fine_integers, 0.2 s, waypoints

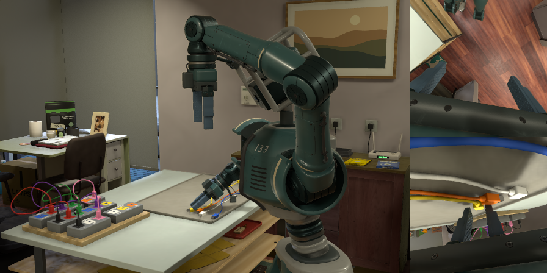R 196 -552 26, 78 2 -62, -2 100 1, 24. L 305 178 471, 0 0 -100, 0 100 0, 110. Base. Camera 533 1310 633, -20 -96 -17, -98 20 -1
19619,-55201,2649,-234,22390,201,2410,30472,17794,47093,-17,31414,-12,11000,0,0,0

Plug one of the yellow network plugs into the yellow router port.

19607,-55216,2671,-253,22447,179,10,30491,17783,47121,-18,31415,-13,11000,-8,-3,0
